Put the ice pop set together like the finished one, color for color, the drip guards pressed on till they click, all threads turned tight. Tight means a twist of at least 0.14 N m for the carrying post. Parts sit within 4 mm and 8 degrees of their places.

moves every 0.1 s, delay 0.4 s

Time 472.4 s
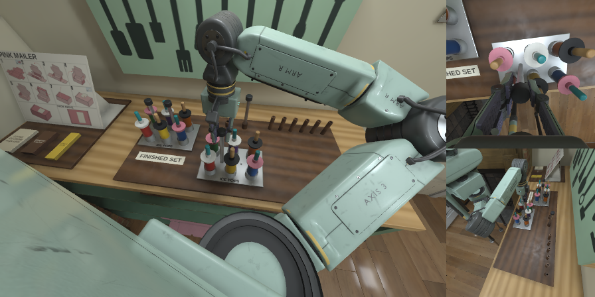C552 R501582328500600499594500466025e581541291 E526552

R502500500500558499500e500497498
R502500500500557499500e500500500
R502499500500558499500e500501501
R502499500500559500500e500499499
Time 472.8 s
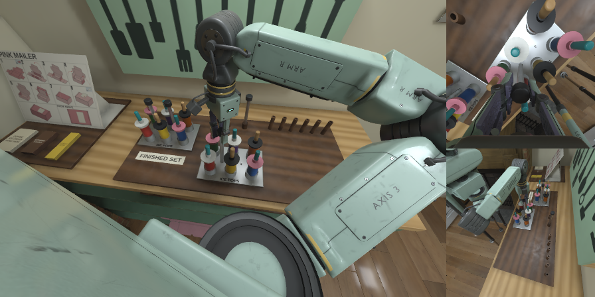C552 R500582328499600500540500408025e580536288 E526552

R502499500500558500500e500497498
R502499500500557500500e500500500
R502499500500557500500e500502501
R502499500500558500500e499499499
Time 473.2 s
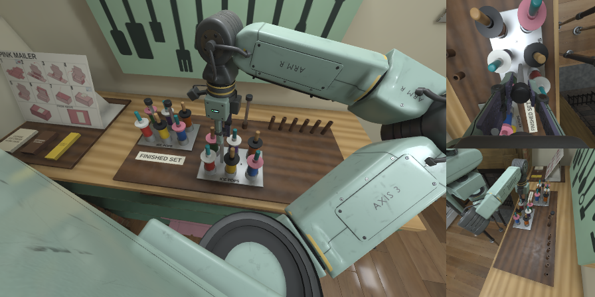C552 R501582328500600500459500409025e580536288 E526552

R501499499500558500500e499497498
R501499499500558500500e500501500
R501499499499558500500e500501501
R501499499499558500500e499498499
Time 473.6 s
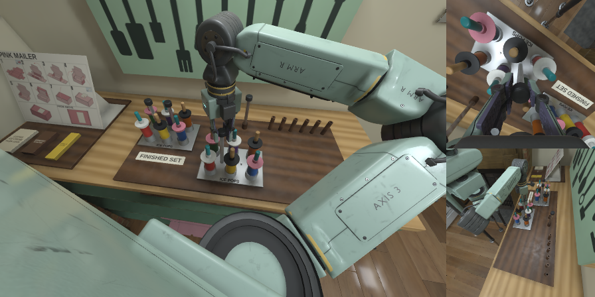C552 R501582328500600500405500469025e580536288 E526552

R501499499500558500500e499497498
R501499499500558499500e499500501
R501499500500557499500e497491495
R500499500500555500500e496485491
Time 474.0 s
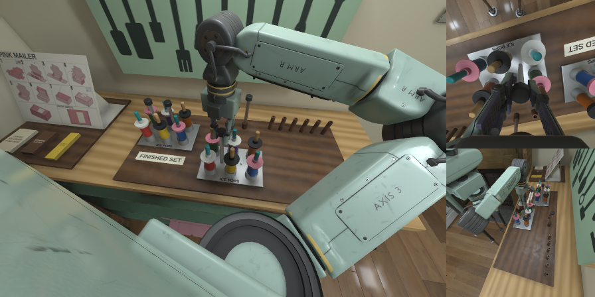C552 R501582328500600500413500549025e580536287 E526552

R500499500500534500500
R500499500500513500500
hold
hold
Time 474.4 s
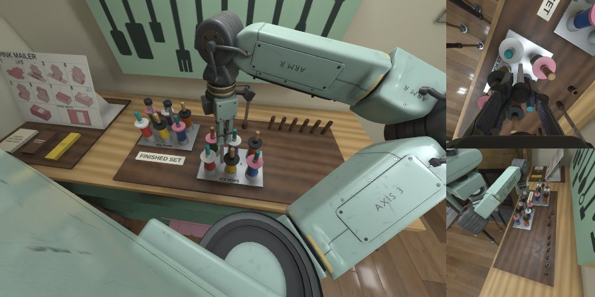C552 R501582328500600500478500598025e580534286 E526552

R500499500500497500511
R500499500500491500500e502509506
R500500500500473500500
R500501500500455500500
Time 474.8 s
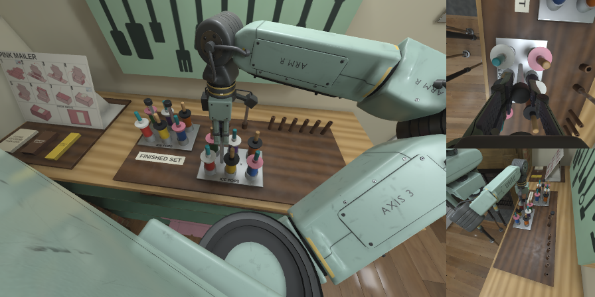C552 R501582328500600500509500600025e579531284 E526552

R500500500500445500500e503532522
R500500500500443500500
R500500500500444500500e500516511
R500500500500445499500e499499501
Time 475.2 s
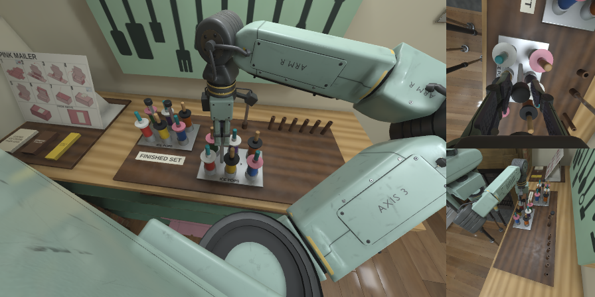C552 R501582328500600500492500600036e580534287 E526552

R500500500500443499500e499494498
R500500500500444500500e500498499
R500500500500445500500e500500500
R500500500500443500500e500502501
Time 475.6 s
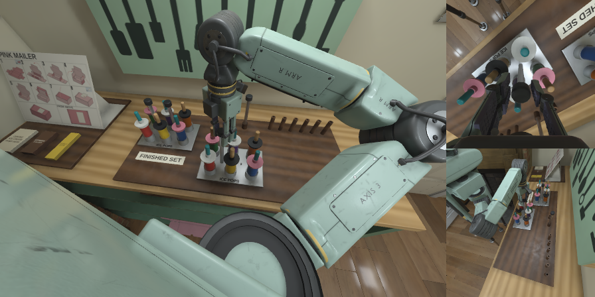C552 R501582328499600500423500564036e581546294 E526552

R500500500500444500500e500502501
R500500500500445500500e500501500
R500500500500444500500e500497498
R500500500499444500500e500496498
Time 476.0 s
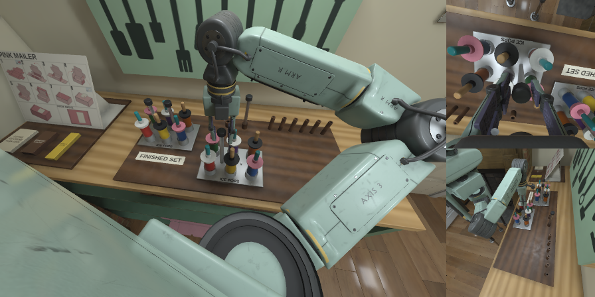C552 R501582328500600500401500488036e581545293 E526552

R500500500499443500500e500499500
R500500500500443500500e500502501
R500500500500445500500e500502501
R500500500500445500500e500502501
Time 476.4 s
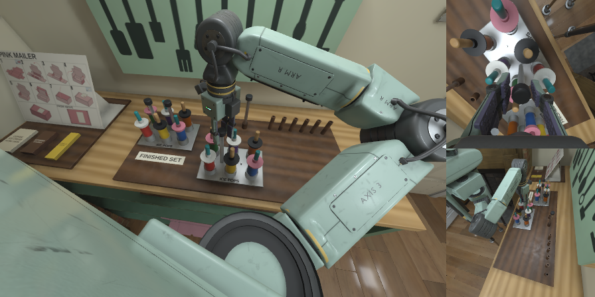C552 R501582328500600500440500420036e581544293 E526552

R500500500500444500500e501501500
R500500500500444500500e501498498
R500500500500444500500e500496498
R500500500499445500500e500499500
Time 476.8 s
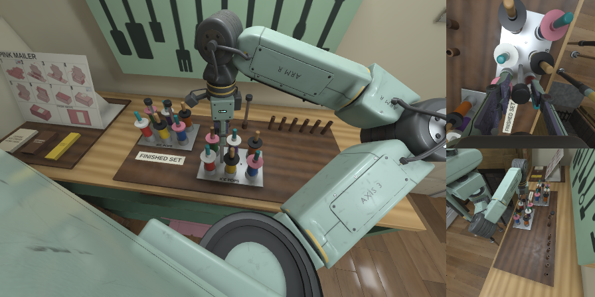C552 R501582328500600500517500401036e580545294 E526552

R500500500500445500500e500501500
R500500500500443500500e500502501
R500500500500444500500e500502501
R500500500500449500464e500499500
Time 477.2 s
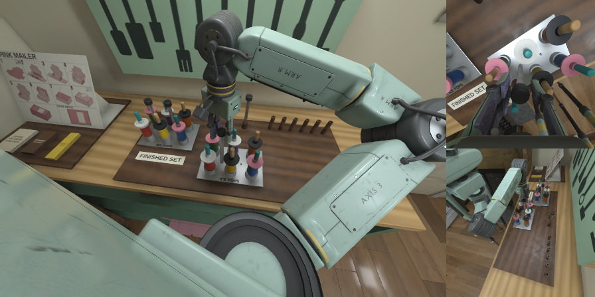C552 R501582328500600500583500445036e581544293 E526552

R500500500500469500500
R500500500500496500500e500494496
R500500500500525500500e499484489
R501500500500546500500
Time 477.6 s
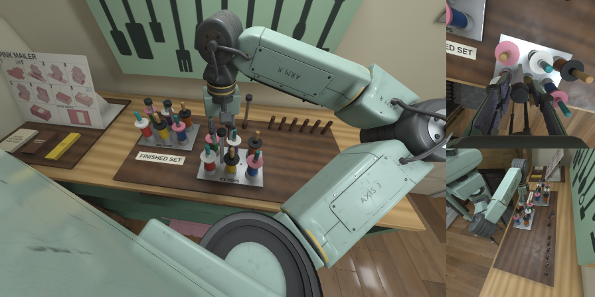C552 R501582328500600500598500521036e581545294 E526552

R501500500500556500500e498477484
R501500501500559500500e497485491
R501500501500559500500e499494496
R501500501500558500500e500500500
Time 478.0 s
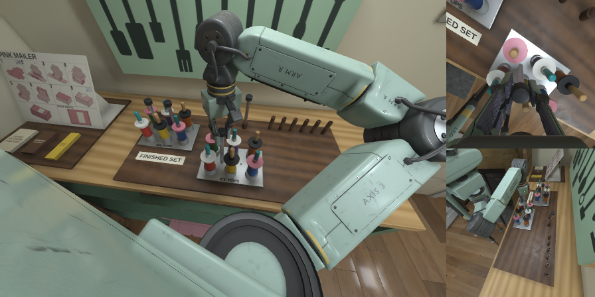C552 R501582328500600500594500534026e581542292 E526552

R501500501500558500500e500501501
R501500501500559500500e500499499
R501500500500559500500e500502501
R501500500500559500500e501503501
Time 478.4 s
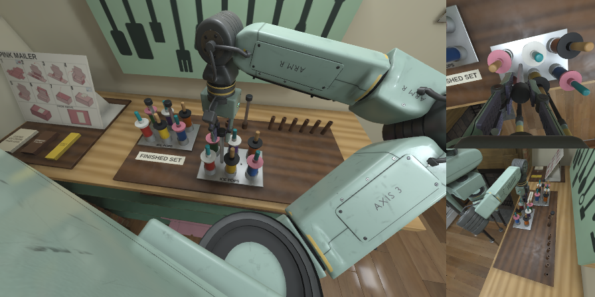C552 R501582328500600500589500455025e580536287 E526552

R501500500500558500500e500503502
R502500500500558500500e499503502
R502499500500558500500e500500499
R502499500500558499500e500498499
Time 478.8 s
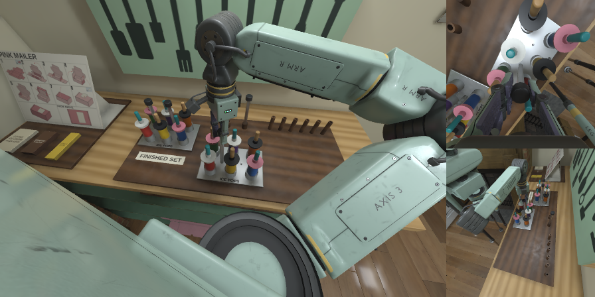C552 R501582328500600500528500404025e580536288 E526552

R501499500500558499500e500500501
R501499500500558500500e500501501
R501499500500558500500e500498498
R501499500500557500500e499497498
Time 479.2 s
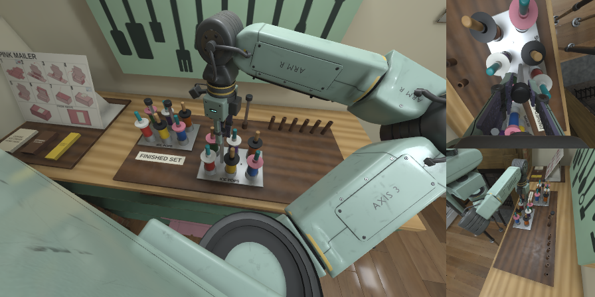C552 R501582328500600500448500415025e580536288 E526552

R501499500500558500500e500500500
R501499500500559500500e500501501
R501499499500558500500e500499499
R501499499500556500500e499498498
